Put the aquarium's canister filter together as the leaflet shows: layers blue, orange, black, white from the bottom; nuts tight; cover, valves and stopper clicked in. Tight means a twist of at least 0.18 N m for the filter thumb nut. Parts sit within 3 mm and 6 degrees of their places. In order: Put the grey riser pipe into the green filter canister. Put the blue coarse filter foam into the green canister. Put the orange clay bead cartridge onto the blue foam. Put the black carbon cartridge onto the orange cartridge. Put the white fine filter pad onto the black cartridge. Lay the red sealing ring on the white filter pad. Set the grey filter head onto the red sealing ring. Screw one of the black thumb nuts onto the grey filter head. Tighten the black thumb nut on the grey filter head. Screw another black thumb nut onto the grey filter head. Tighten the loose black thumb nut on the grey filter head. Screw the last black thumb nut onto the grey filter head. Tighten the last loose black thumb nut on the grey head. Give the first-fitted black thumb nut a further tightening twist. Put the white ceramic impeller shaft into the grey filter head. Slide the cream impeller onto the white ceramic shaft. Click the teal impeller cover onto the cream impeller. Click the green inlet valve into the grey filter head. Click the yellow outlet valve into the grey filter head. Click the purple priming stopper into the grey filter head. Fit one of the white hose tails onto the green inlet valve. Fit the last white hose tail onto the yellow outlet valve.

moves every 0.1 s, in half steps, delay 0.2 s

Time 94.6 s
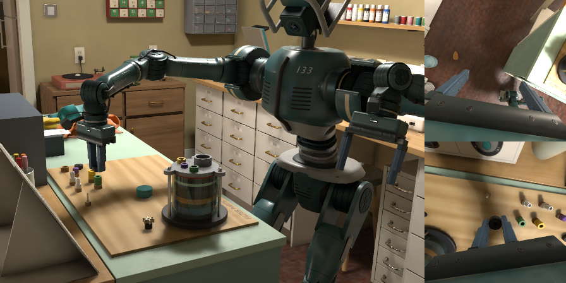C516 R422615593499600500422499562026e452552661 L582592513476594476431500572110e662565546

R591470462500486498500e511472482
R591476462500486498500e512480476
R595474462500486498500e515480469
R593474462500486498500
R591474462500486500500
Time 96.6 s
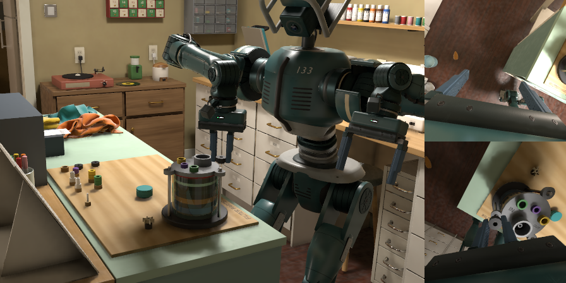C516 R506599560500600501403499522026e476539628 L582592513476594476431500572110e662565546

hold
R498502502
hold
R498508502
R500512502
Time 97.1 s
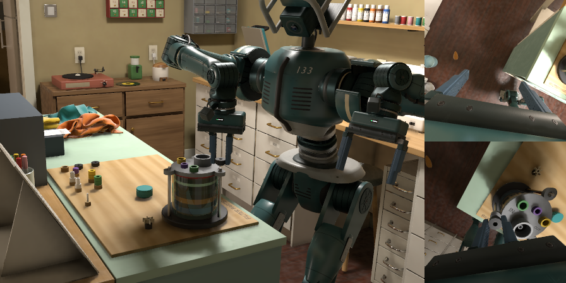C516 R506599560500600500402500521026e475540628 L582592513476594476431500572110e662565546

R500514500
R500514500500508500500
R500508500500550500500
R500502500500594500500e505482503
R500502500500612500500
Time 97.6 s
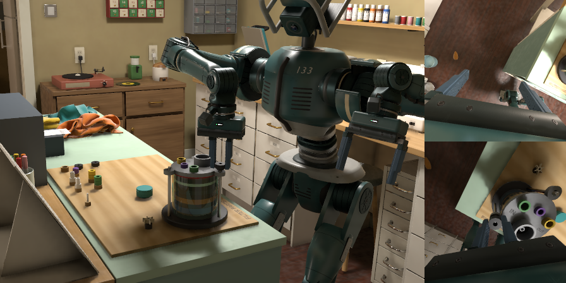C516 R506602560500600501404500529026e475541628 L582592513476594476431500572110e662565546

R500502500500616500500
R500502500500614500500
R500502500500618500500e507478505
R500502500498618500500
R500502500500616500500
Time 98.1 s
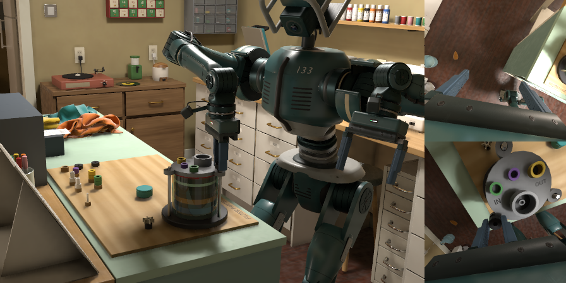C516 R506602560501600500479500598026e476537628 L582592513476594476431500572110e662565546

R500502500500616498500e512474502
R500502500498614500500
R500502500500616500500
R500502500500618500500
R500502500500616500500e524470500
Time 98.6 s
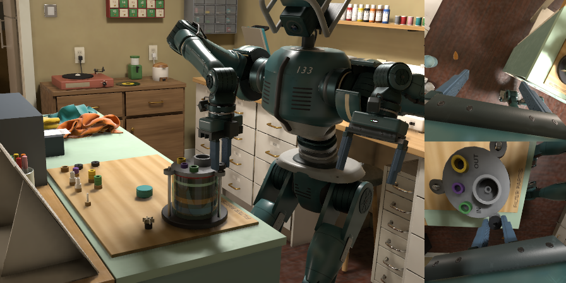C516 R506602560501600498578500562026e479530629 L582592513476594476431500572110e662565546

R500502500500616500500
R500502500500618500500
R500502500500616500500
R500502500500616500500
R500502500500616500500
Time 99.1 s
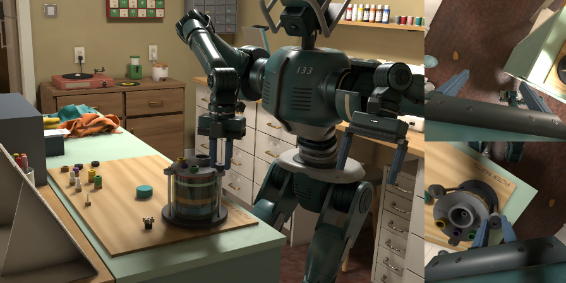C516 R506603560499600498590500456026e485522629 L582592513476594476431500572110e662566546

R500502500500618500500e508496497
R500502500500616500500e494506499
R498502500500616498500e500502498
R498502500500614500500e502502500
R498502500500606500500
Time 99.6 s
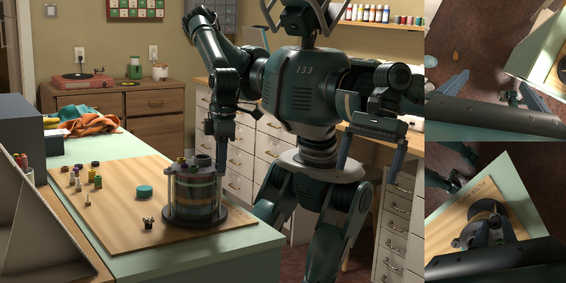C516 R506603560499600499501499400026e490519628 L582592513476594476431500572110e662565546

R498502500500590500500
R498502500500554500500
hold
R498502500500502500500
hold
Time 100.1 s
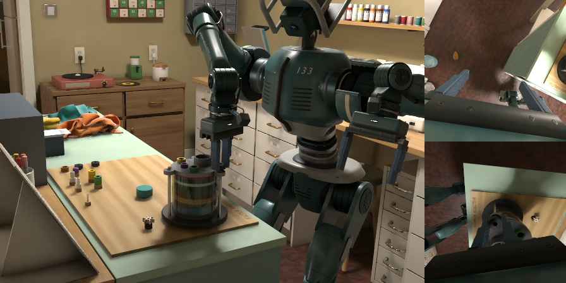C516 R506603560499600500431499427026e493518627 L582592513476594476431500572110e662566546

R498502500500500500511
hold
hold
hold
R502498500500490500500
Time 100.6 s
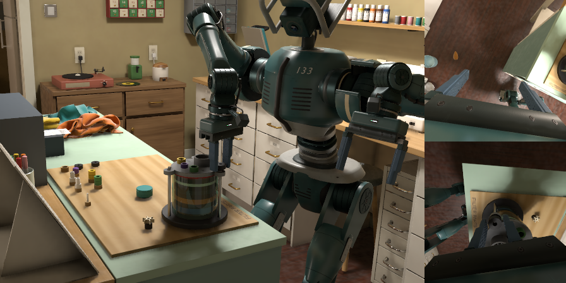C516 R505603560499600500431499428037e493518627 L582592513476594476431500572110e662566546

R502500500500450500500
R500500500500406500500
R498500500502388500500
R500500500502384500500
R500500500500382500500
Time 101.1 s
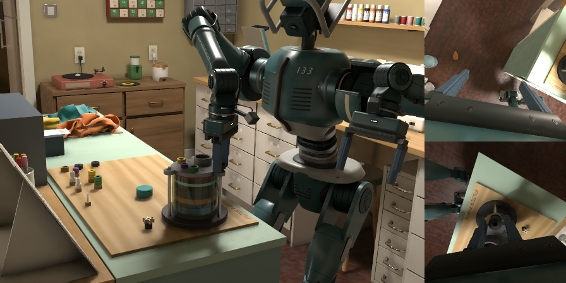C516 R506603560499600500483500401037e488521627 L582592513476594476431500572110e662566546

R500500500500384500500
R500500500502386500500
R500500500502384500500
R500500498502382500500
R500502500502384500500
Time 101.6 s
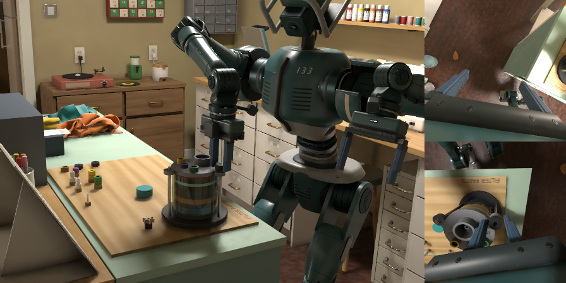C516 R506603560499600500574501433037e482527628 L582592513476594476431500572110e662566546

R500502500502384500500
R500500500500384500500e488516500
R500500500500386498500
R502500500502384500500
R500500500502382500500
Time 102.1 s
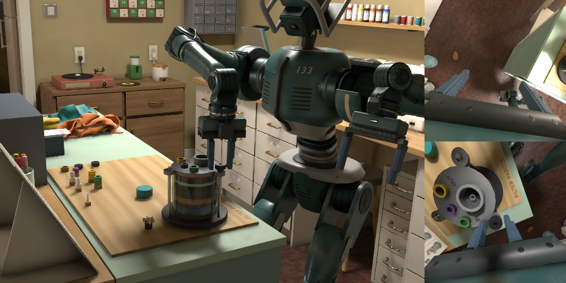C516 R506603560499600499589501546037e477535628 L582592513476594476431500572110e662565546

R500500500502382500500
R500500500502384500500
R500500500502384500500
R500500500502384500500e496512501
R500500500500388500500
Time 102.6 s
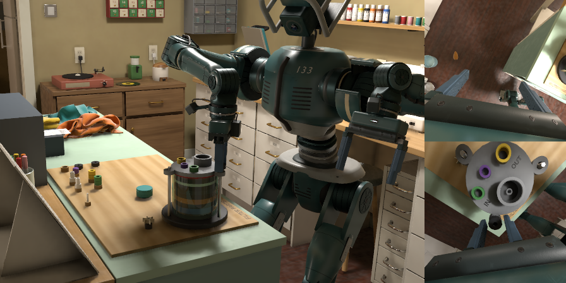C516 R506603560499600500508500600037e475540628 L582592513476594476431500572110e662565546

R500500500500404500500
R500502500502428500481
R500502500502460500500
R502500500500486500500
hold
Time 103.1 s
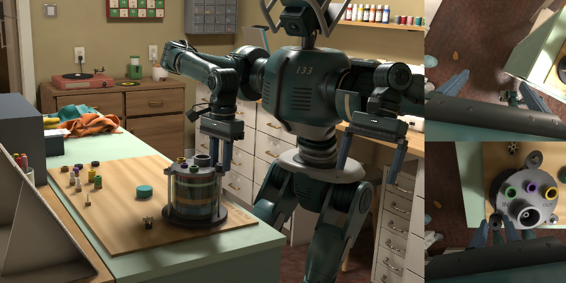C516 R505603560499600500429499570028e474543628 L582592513476594476431500572110e662566546

R500498500500508500500
R500498500500550500491
R500498500498594500500e504482501
R500500500498612500500
R500500500498616500500
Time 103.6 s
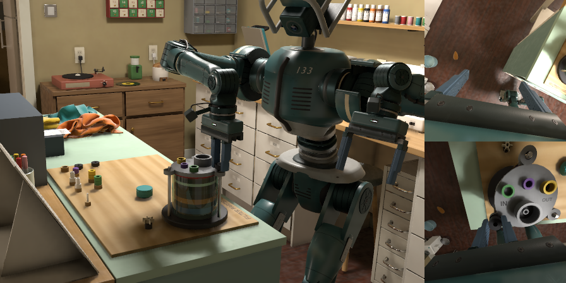C516 R505603560499600500448500585026e474543628 L582592513476594476431500572110e662566546

R500500500498616500500
R500500500498618500500e508478501
R500500500498618502500
R500500500498616502500
R500500498496616503500
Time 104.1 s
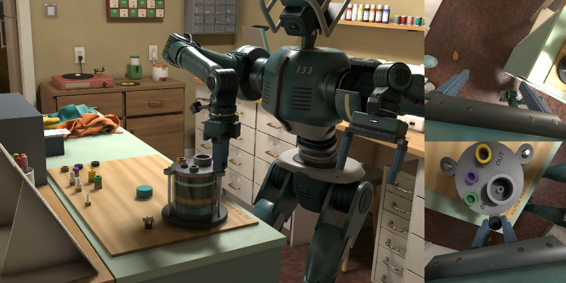C516 R505603560500600501553500585026e476538628 L582592513476594476431500572110e662565546

R500500498496618503500
R500498498496616503500e514472502
R500500498498616502500
R500500498498618502500
R500500498498618502500
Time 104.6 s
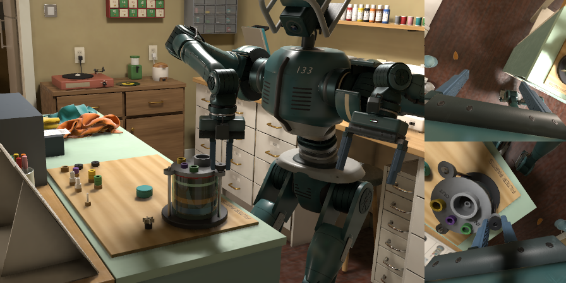C516 R506603560500600500598500480026e479532628 L582592513476594476431500572110e662566546

R500500498498616502500e522470498
R500500500498616502500
R498500500498616502500
R498500500500618502500
R498500500500618502500
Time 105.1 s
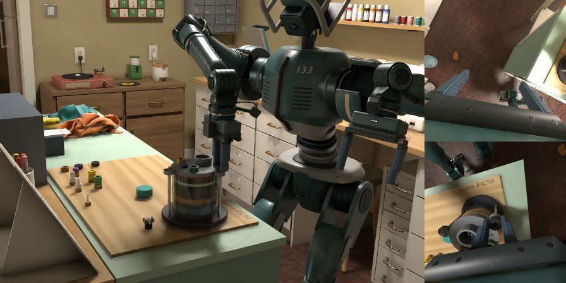C516 R506603560500600500536500407026e483526628 L582592513476594476431500572110e662565546

R498500500498612502500
R498500500498602502500
R498500500498582502500e530478499
R498498500500548502500
hold
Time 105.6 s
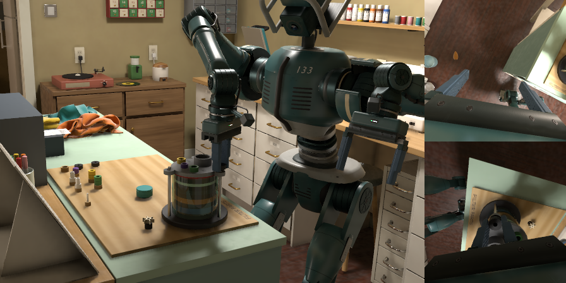C516 R506603560500600500438500421026e490520627 L582592513476594476431500572110e662565546

hold
hold
R498498502500500502511
hold
R500500500
hold
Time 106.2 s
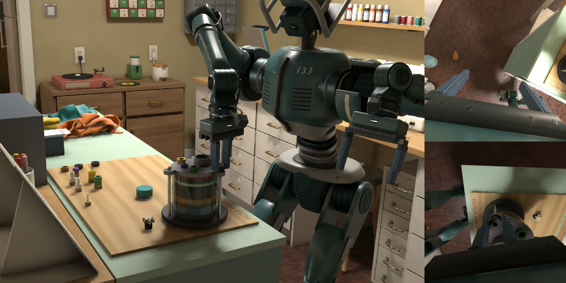C516 R505603560499600500428499431034e492518627 L582592513476594476431500572110e662566546

R502500500500472500500
R500500500500426498500
R500500500500394498500
R500500500502384500500
R500500500502382500500
